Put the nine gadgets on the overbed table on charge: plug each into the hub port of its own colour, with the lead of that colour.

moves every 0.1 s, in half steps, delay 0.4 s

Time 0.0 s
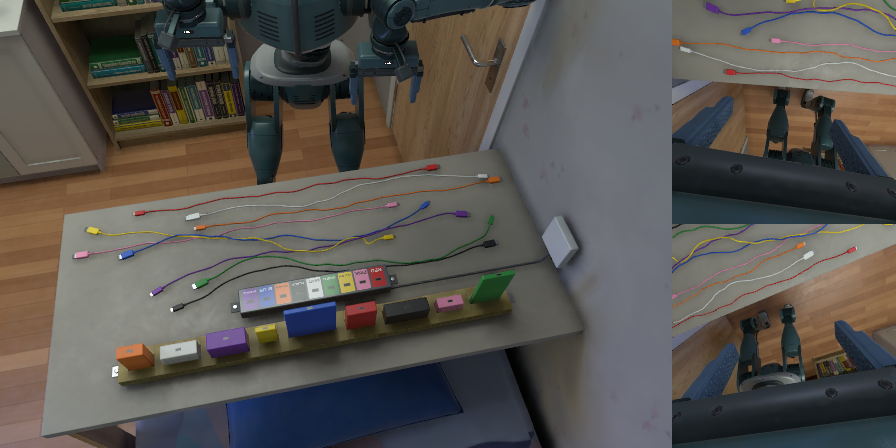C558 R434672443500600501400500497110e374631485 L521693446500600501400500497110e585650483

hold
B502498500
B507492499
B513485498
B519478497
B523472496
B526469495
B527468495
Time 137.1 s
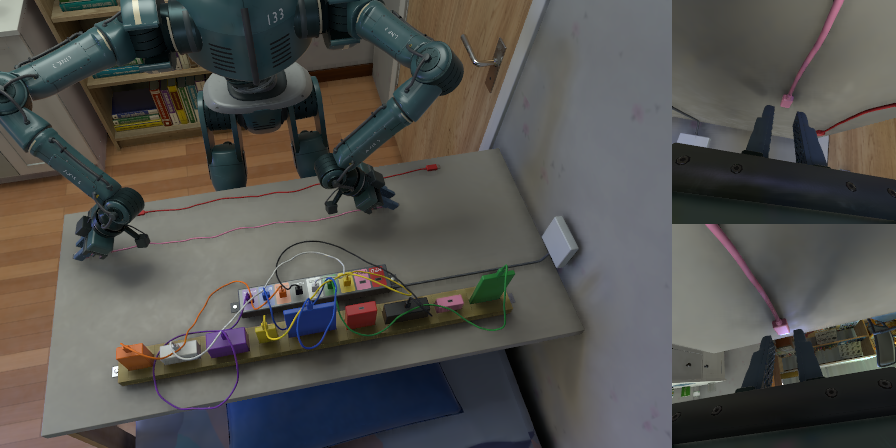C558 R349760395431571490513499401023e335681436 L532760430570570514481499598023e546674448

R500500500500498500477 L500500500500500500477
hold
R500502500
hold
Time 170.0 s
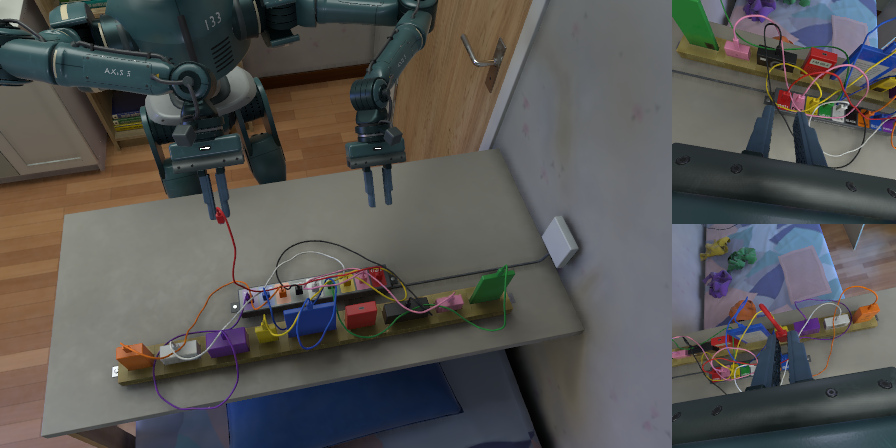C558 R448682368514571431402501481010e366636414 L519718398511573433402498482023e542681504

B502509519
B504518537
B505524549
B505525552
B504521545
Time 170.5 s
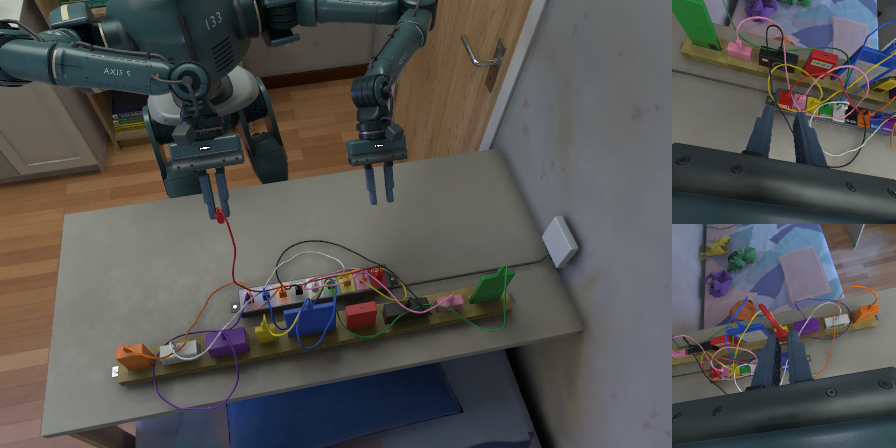C558 R449682368515572432402501480010e366636414 L520717400512573433402498481023e543681505

B503513528
hold
hold
hold
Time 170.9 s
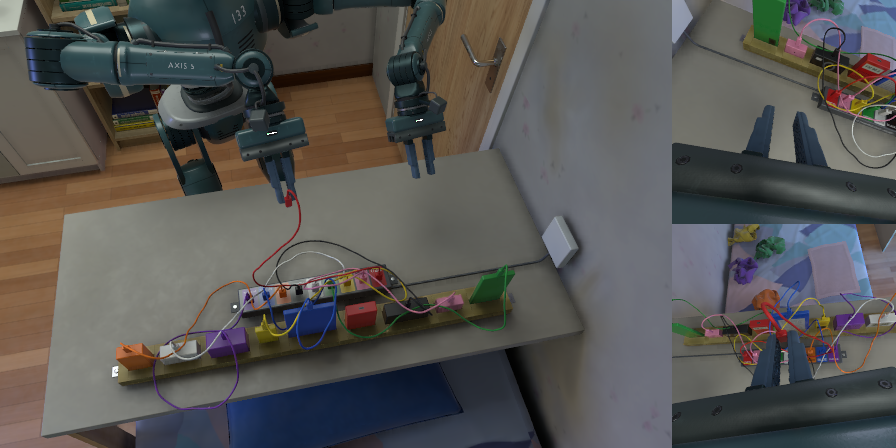C558 R480682378524572434406501466010e388636411 L545717419521573435406498467023e551681524

hold
hold
hold
hold
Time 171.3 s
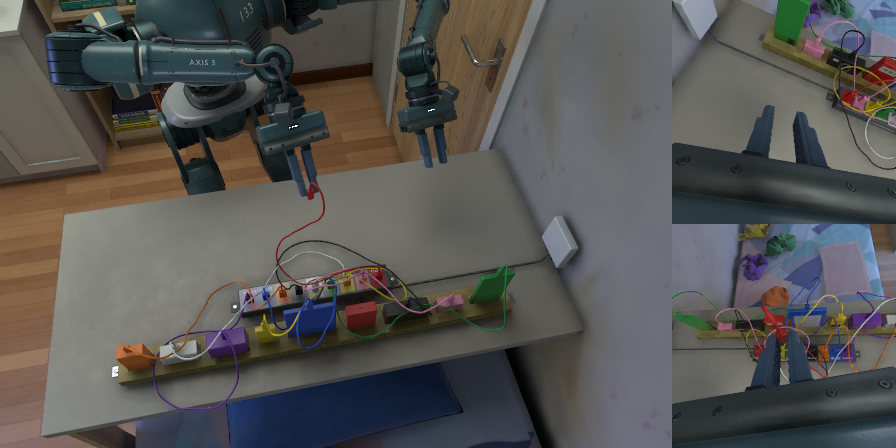C558 R485682380526572435407501464010e396636411 L549717423523573436407498464023e553681532

hold
hold
hold
R507506493500502500500
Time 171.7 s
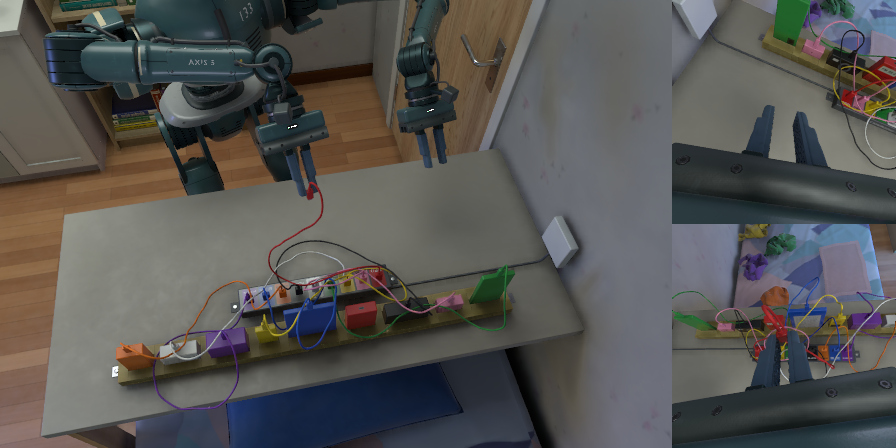C558 R485682380526572435407501464010e396636411 L549717423523573436407498464023e553681531

R518516487500504500500
R535532476500506500500
R547544465499506499500
R557558456499506499500
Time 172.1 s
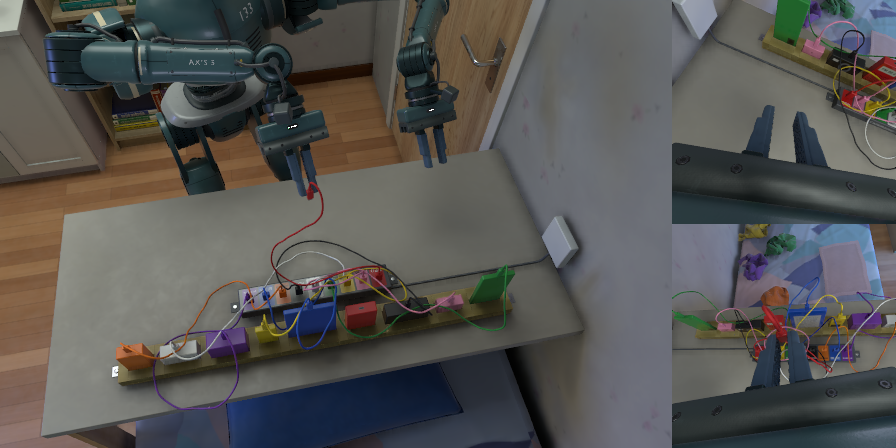C558 R485682380526571435407501464010e396636411 L549717423523573436407498464023e553681531

R562564449500506500500e573552504
R561572445500506500500
R552576442499506499500
R537584442499506499500
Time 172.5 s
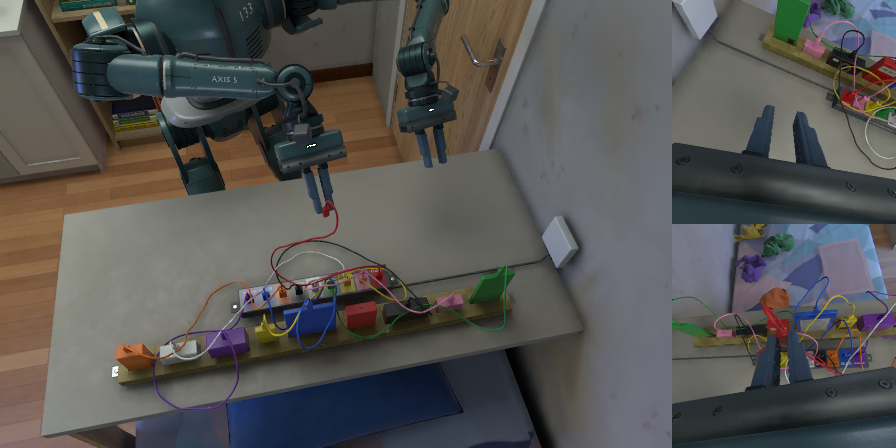C558 R493689374523571434405501468010e404641410 L549717423523573436407498464023e553681531

R524588443499506499500
R515588454499506499500
R509584468499506499500e534560507
R507572480499508501500e529548517
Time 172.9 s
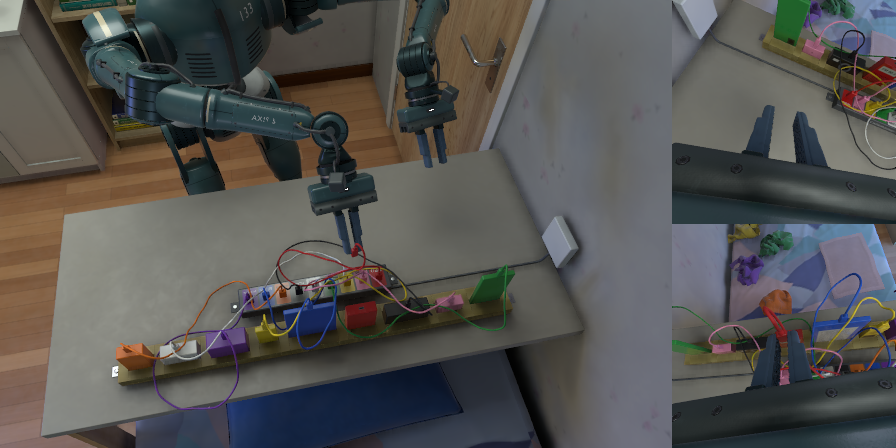C558 R506705362520572433404501473010e420654411 L549717423523573436407498464023e553681531

R505556490500508500500e523544514
R503540497
R500526500500504500500
hold
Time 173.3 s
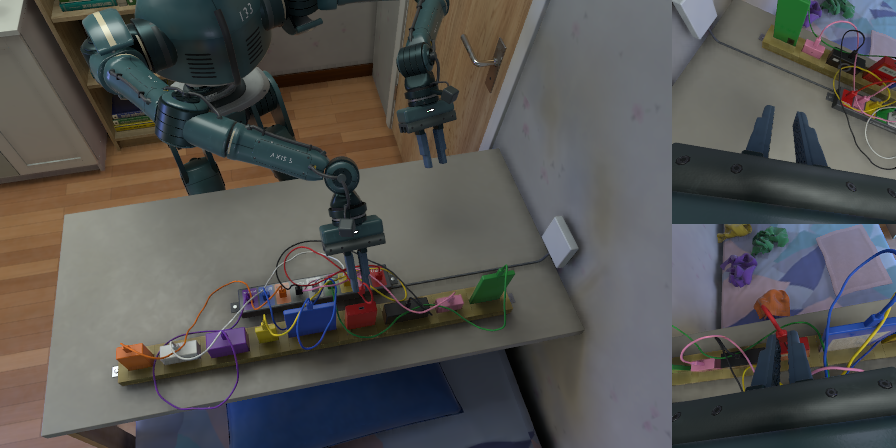C558 R509724353517571432403502478010e428670412 L549717423523573436407498464023e553681531

hold
R500500500
hold
hold
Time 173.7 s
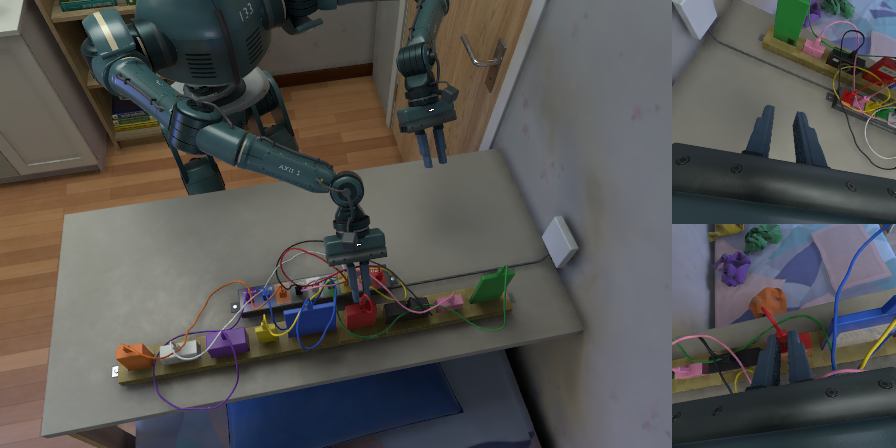C558 R509732352514571431402501482010e432677414 L549717423523573436407498464023e553681531

hold
R500508500501500499500
R499516499503498500500
R499516499503498500500
R500512500
R503508500
R507504502
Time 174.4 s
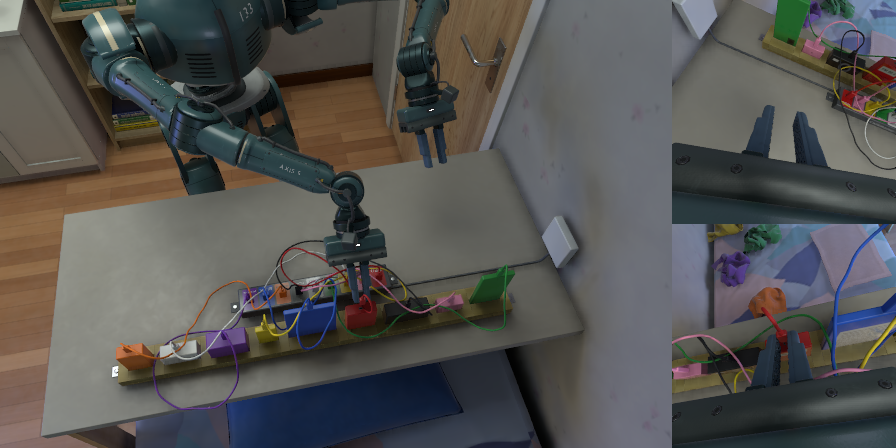C558 R509732352514571431402502482010e432678414 L549717423523573436407498464023e553681531

R511504506
R515504508
R514504506
R513498505
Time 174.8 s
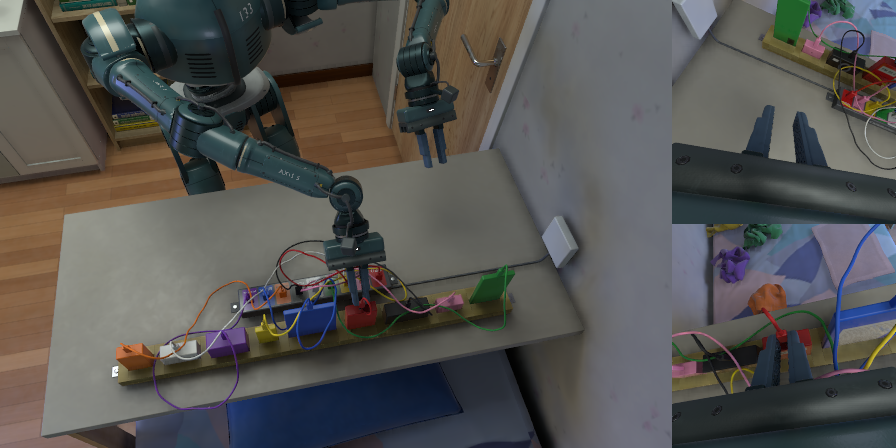C558 R509735352515572432402502481010e432679414 L549717423523573436407498464023e553681531

hold
hold
hold
hold
